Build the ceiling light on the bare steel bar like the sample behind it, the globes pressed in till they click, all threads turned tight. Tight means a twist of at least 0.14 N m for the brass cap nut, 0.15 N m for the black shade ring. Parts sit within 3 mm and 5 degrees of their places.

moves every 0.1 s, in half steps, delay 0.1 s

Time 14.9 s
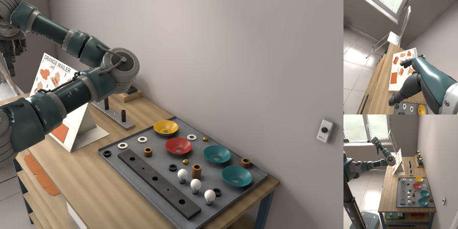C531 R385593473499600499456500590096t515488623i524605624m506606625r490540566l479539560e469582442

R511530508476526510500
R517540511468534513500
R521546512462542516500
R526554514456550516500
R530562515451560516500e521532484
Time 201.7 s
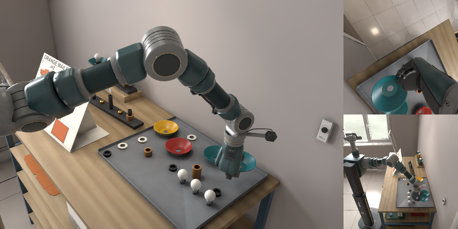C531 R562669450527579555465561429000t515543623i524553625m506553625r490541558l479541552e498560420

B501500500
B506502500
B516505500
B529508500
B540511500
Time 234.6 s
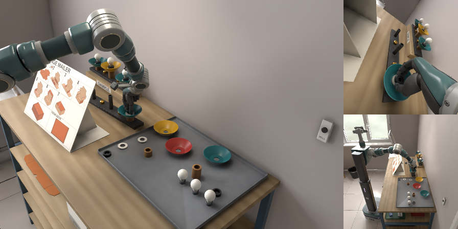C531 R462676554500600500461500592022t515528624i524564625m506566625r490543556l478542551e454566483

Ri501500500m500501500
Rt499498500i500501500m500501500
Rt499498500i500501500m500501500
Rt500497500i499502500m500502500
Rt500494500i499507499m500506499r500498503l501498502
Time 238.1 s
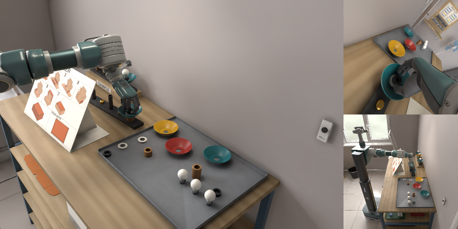C531 R462675554500600500578500438033t515524624i524572625m506571625r490540565l479539559e453588497

R500498497t501515496i500495499m500495499r500500497l501501497
R504500499t501517496i499492499m500495500r500500497
Rm499496499l500500498
R503500500t503519495i499491499m499494499r500500497l500500498
R503502500500512500500t504520494i499490498m500493498l500500498
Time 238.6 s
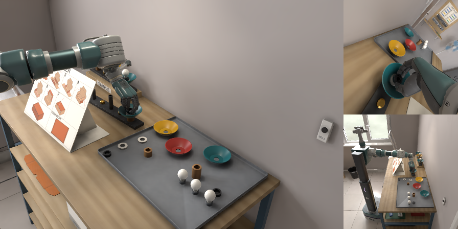C531 R462675554500600500578500438023t514529623i523568624m506565624r490540561l479540555e453589498

R501502499500532500500r500501497l500501498
R501502499501560499500l500501498
R501502499501590499500
R501502499500608500500t506521494r499501499l500501499
R501502499500614500500
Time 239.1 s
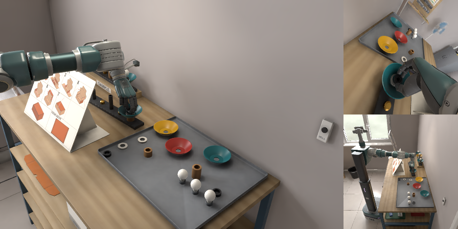C531 R462675554500600500548500412022t513529624i523567625m506565624r490541557l479541552e451595501

R500502497500616500500e482532524
R499502496499616499500r500501499
R499502496499616499500
R497502494500616500500
R498502493500616500500
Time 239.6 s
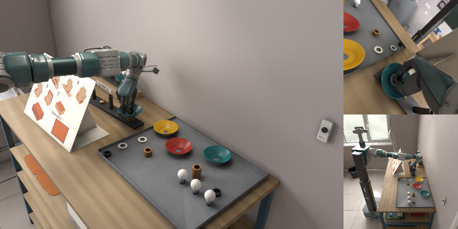C531 R462675555500600500441500419022t514529624i523567625m506564624r490542556l478542551e449601504

R497502492500616500500t506521493r500501499
R496502493499616501500
R493500493499616501500
R494500494500616500500e513418457
R494502494500616500500e511426455
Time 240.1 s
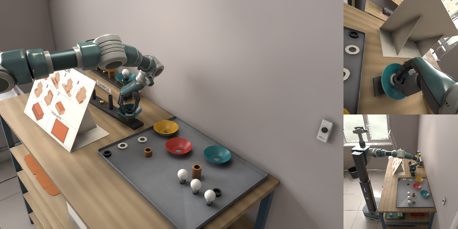C531 R462675555500600500400500499022t514529624i523567625m506564624r490543556l478542551e453587497

R496502496500616500500
R493502496499616501500
R493502496499604501500
R493502496500580500500
R494502497500548500500t503511497i499495499m500497499
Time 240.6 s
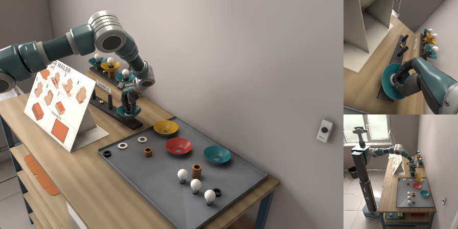C531 R462675554500600500445501583022t515529624i523567625m506564624r490543556l478542551e454567485

R494502500501522501500t500499500i500499500m500499500
Ri500501500m500501500
Rt500499500i500502500m500502500
Rt501499500i500503500m500503500
Rt501498500i500503500m500503500
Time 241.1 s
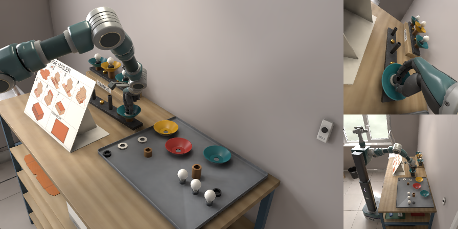C531 R462675554500600500464500593027t514526624i523569625m506566624r490543556l478542551e454565482

Rt501494500i500505500m500506501r500499504l500499501
Rt501493500i500503500m500506501l501498505
Rt501495500r500498507l500499504
Rt500499500i500501500l500499503
Rm500501500r500500503l500500502
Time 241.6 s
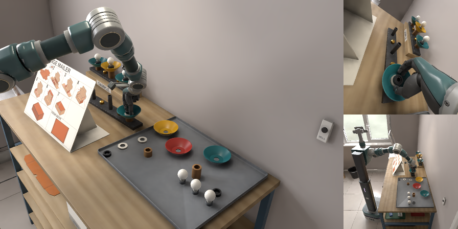C531 R461676554500600500464500593039t515519624i523573625m506572625r490542560l479540555e454565482

Rr500500502
R499498499500488500500r500500502l500500502
R499498499500468500500
R497498500500440500500r500500502l500500502
R497498500500412500500r500499501
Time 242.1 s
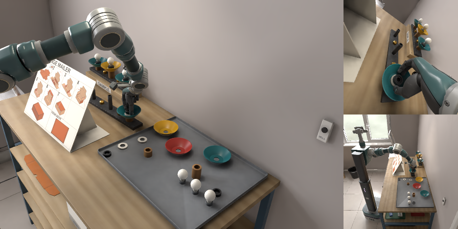C531 R461675554500600500455500589039t515520624i523574625m506573625r490541565l478540557e454566483

R497500500500394500500l501500501
R499500499500386500500
R497500497500384500500l501499501
R497500497500386500500
R497498497500386500500
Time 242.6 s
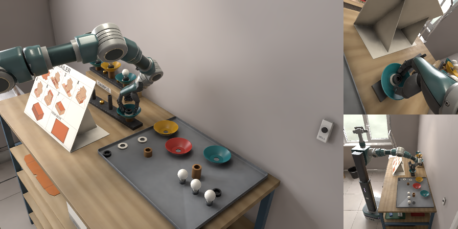C531 R461676554500600500400500506039t515520624i523574625m506573625r490540566l479539559e453586497

R497498497500386500500
R496498496500386500500
R494498497500384500500
R494498497500384500500
R494498497500384500500
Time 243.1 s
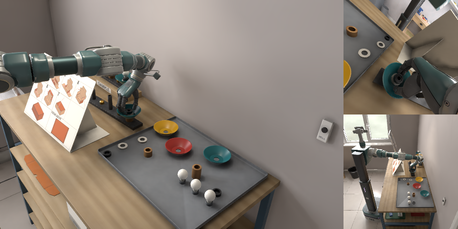C531 R461676554500600500435500424039t515520624i523574625m506573625r490540566l479539560e449601504

R497498497501384499500
R499498496501386499500
R499498496500386500500
R499498496500386500500
R499498496501400501500i500501500
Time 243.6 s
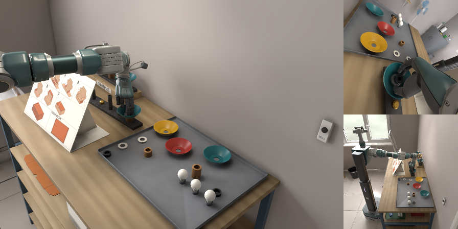C531 R461676554500600500534500406039t515520624i523574625m506573625r490540566l479539560e450597502

R497498494501424501500t500506499i500498500m500498500l500500499
R497498497500454500500t500502500i500499500l500501500
R497498497500480500500t500504500
Rt501511498i500494499m500495499r500501498l500500498
Rt500501500i501500500m500499500r500501500l500499500
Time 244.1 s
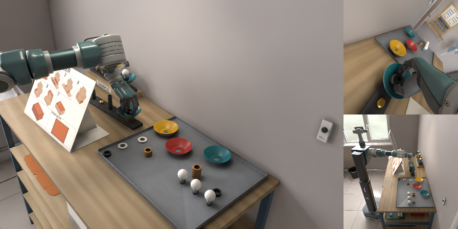C531 R461675554500600500581500442035t515523624i523573625m506572625r490540566l479539559e453588497

Rt501508499i500496500m500495499r500500499l500500499
R501498496t500496501i500498501m500497501r500500502l500500501
R504500493r500500501
R504500493i500496501m500502501
Rt500504500i500499500m500499500
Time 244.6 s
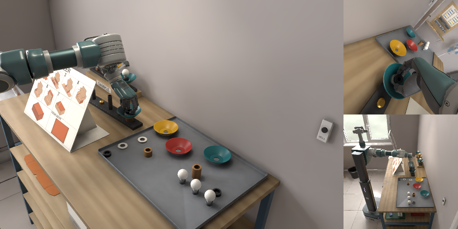C531 R461675554500600500581500441029t515524624i524568625m506567625r490540566l479539559e453587497

R499498496500512500500t501513497i499496498m500496498r500500498l500500498
R499498496500532500500t502521494i499493497m499491496r500500497l501500497
R500498497500560500500t502524493i499491497m499491496
R500498497499588499500t502522494r500500497l501501497
R500498497499608499500i499491498m500492498r500500497
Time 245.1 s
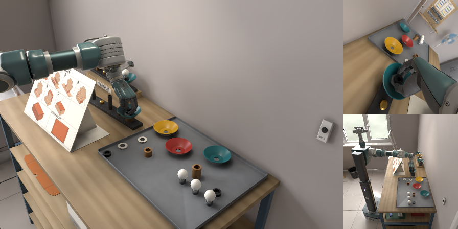C531 R461676554500600500566500425024t515526624i523566625m506565624r490540563l479539557e452591499

R499498496499614499500l500500498
R499498496500614500500m500491497r500500497l500500498
R496498496500616500500l500500498
R496498496499616499500
R496498496499616499500i499490497r500501498l500501498
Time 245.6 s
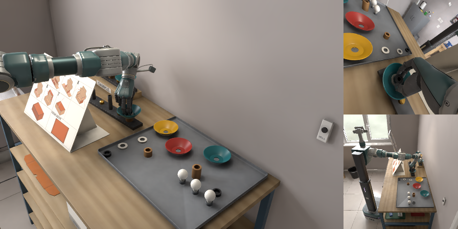C531 R461676554500600500472500404023t514527624i524566625m506565624r490540559l479540553e449601504

R497498494500614500500
R497498494500614500500
R494498494500616500500t504522493i498491497m500492497r499501499l500501499e519434469
R494496494500616500500e518426462
R496496496501616501500
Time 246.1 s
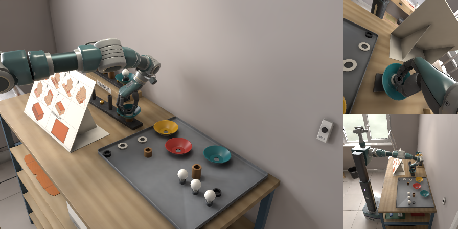C531 R461676554501600499403500475023t514527624i524565625m506564624r490541557l478541551e452591499

R496498499501616501500r500501499
R496498499500616500500
R494496497500616500500
R494498497500602500500
R494498497500578500500
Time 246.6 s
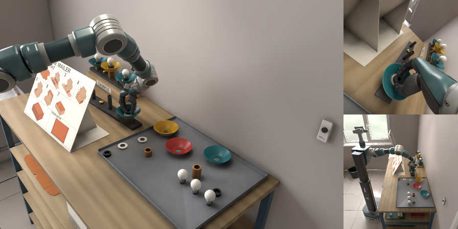C531 R461676553500600500429500570023t515527624i523566625m506564624r490542556l478542551e454570487

R496498499500548500500t501511498i499495499m500496499
R496498499500522500500t501500500i500499500m500499500
Rt500499500i500501500m500501500
Rt500499500i500502500m500502500
R496498499t500499500i500502500m500502500
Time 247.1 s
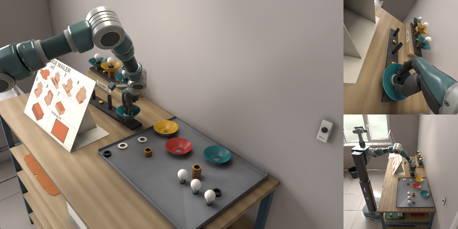C531 R460676553500600500461500592027t515524624i523567625m506566625r490542556l478542551e454565483

Rt501498500i500503500m500503500
Rt501495499i500505500m500506500r500500503l500499503
Rt501495499m500506500r500499504
Rt500497500r500497504l501498506
Ri500502500r500499505
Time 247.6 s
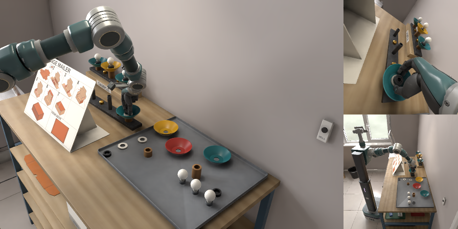C531 R460676553500600500461500592039t516519624i523573625m506573625r490541560l478540554e454565483

Rl500500503
Rr500500504l500500502
R499498499500488500500r500500502l500500502
R499498499500468500500r500500502
R497500500501440499500
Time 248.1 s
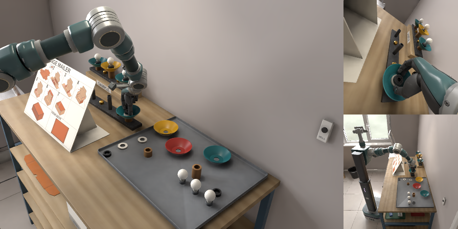C531 R460676553500600500456500590039t515519624i523574625m506573625r490540565l478540559e454565483

R497500500503412500500r500500501
R497500500501392501500
R497500497500386500500
R497500497500384500500
R497498497500384500500
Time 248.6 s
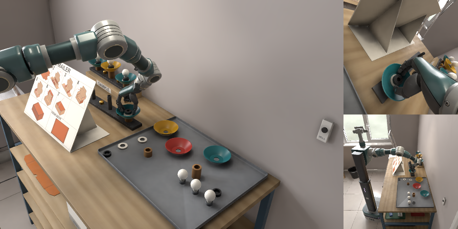C531 R460676553500600501403500524039t515519624i523574625m506573625r490540566l478540559e454577492

R496498496500386500500
R496498496500386500500
R497498497500384500500
R497498497499384499500
R497498497501386499500
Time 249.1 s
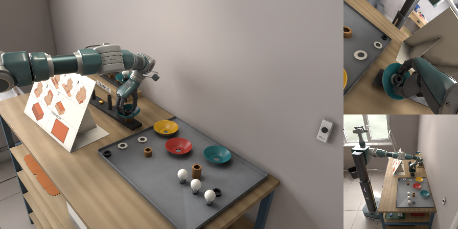C531 R460676553499600500431500428039t515519624i523574625m506573625r490540566l478540559e451598502

R496498496501384499500
R496498496501384499500
R497498497500384500500
R500498497500386500500
R500498497501386501500
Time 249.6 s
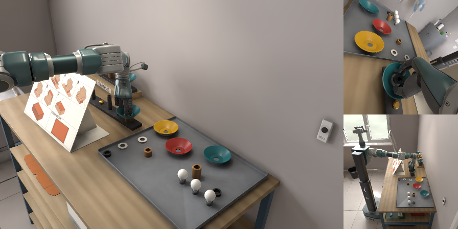C531 R460676553500600500529500404039t515519624i523574625m506573625r490540566l478540559e450598503

R499498496501400501500t500501500
R497498494500424500500t500507499i500498500m500498500e512468476
R499498496500454500500t500502500i500499500m500499500
R499500499500480500500t500504499i500498500m500499500
Rt500511498i500494499m500494499r500500498l501500498
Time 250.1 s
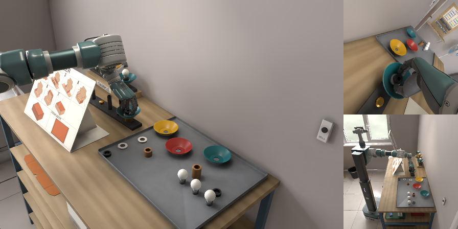C531 R460676553500600500583500445035t516523624i523573625m506572625r490540566l478540559e453588496

Rt500501500i501500500m500500501r500500501l500499501
Rt500508499i500497500m500496500r500500499l500500499
Rt500495501i500498501m500498501r500500501l500500501
R504498496m500495500
Ri500496500m500501500
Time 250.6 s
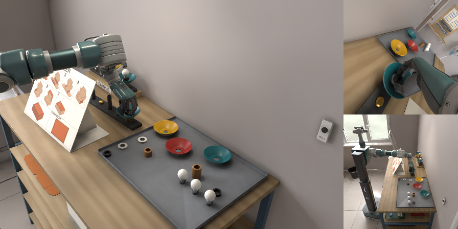C531 R460676553500600499584500445028t515525624i523569625m506568625r490540565l479539559e453588496

R503498497t500505499i500498499m500498499
R500498497500512500500t501515497i500495498m500495498r500500498l500500499
R499498499500532500500t501523494i499492498m500490497r500500497l501500497
R499498499501560499500t502523493i499492498m500491497
R499498496501588499500i499491498m499490497r500500497
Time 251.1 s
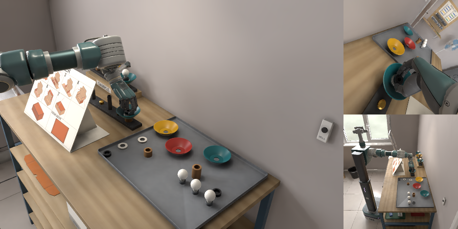C531 R461676553500600500574500433024t515527624i524565625m506565625r490540564l479539557e453589497

R499498496500606500500t503522493m499489496r500500497l500500498
R497498497500614500500t503521494l500500498
R496498499500614500500r500500497l500500498
R494498497500614500500i498491497l500501498
R494498497500614500500r500501497l500501498
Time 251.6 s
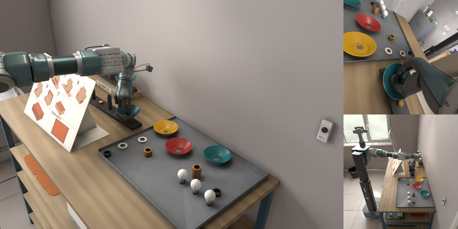C531 R460676553500600500485500401023t516527624i524565625m506565625r490540560l479540554e450599503

R494498497500614500500
R494498497500612500500m500490496l500501498
R494498497500614500500r499501498
R494498497500614500500
R493498499500614500500
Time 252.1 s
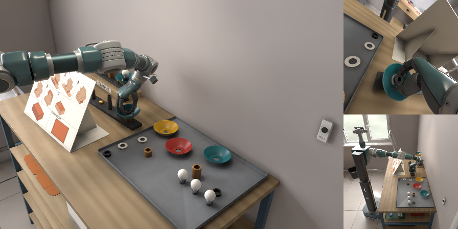C531 R460676553501600500407500463023t516527624i523565625m506565624r490541557l478541551e452594500

R493496499501614501500t500522493r500502499e511424463
R493496499501614501500
R492498500501614501500
R492498500500614500500
R493498499500602500500
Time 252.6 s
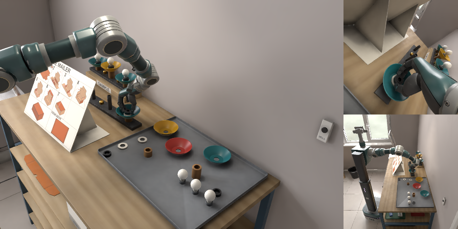C531 R460676553500600499421501561023t515526624i523564624m506565624r490543556l478541551e454573490

R493498499500576500500
R493498499503546500500t502511497i500496499m500495498
R493498499503518500500t501500500i500499500m500499500
Rt501499500i500501500m500501500
R493498499500498500500t501498500i500502500
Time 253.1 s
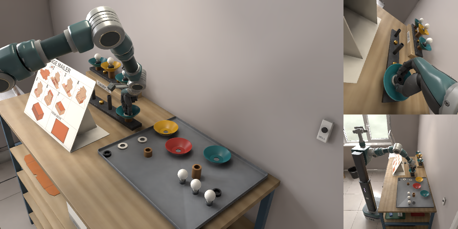C531 R460676553500600500459500591025t513525624i524565625m506566625r490543556l478541551e454565483

Rt501498500i500502500m500502500
Rt501498500i500503500m500502500
R497498500t501495500i500506500m500506500r500498504l500500502
Rt501496500l500499503
Ri500505500r500498507l501498506
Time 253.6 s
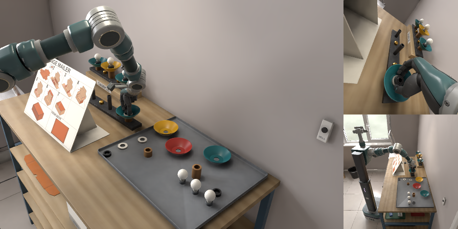C531 R459676553500600500459500591034t515521624i524570625m506571625r490542557l478541552e454565483

Rm500502500r500500504
Rr500500504l500500503
Rr500500502l500500502
R499500499500488500500r500500502l500500502
R499500499500470500500r500500502
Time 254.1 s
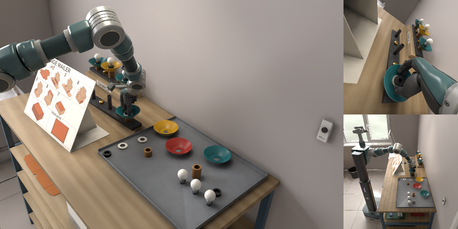C531 R459676553500600500458500591039t515519624i524573625m506574625r490541564l478540558e454565483

R497498500500440500500
R497498500501410501500i500500501r500499501
R496500499501392501500r500499501
R497500497500386500500
R497498497500384500500
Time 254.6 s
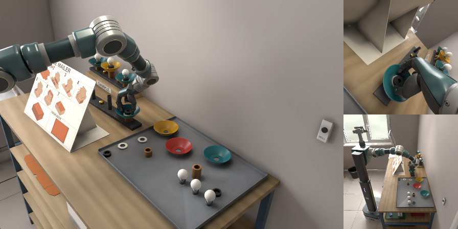C531 R459676553500600501409500541039t515519624i524574626m506574625r490540566l478539559e454573490

R496500496500384500500
R496500496500384500500
R499498496500384500500m500501501
R499498496500386500500
R496498496500386500500
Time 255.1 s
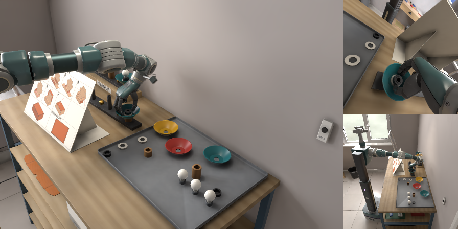C531 R459676553500600500419500441040t515519624i524573626m506574625r490540566l478539559e452594500

R494498497501384499500
R496498499501382499500
R497498497500384500500
R499498496500384500500m500499500
R500498497501384501500
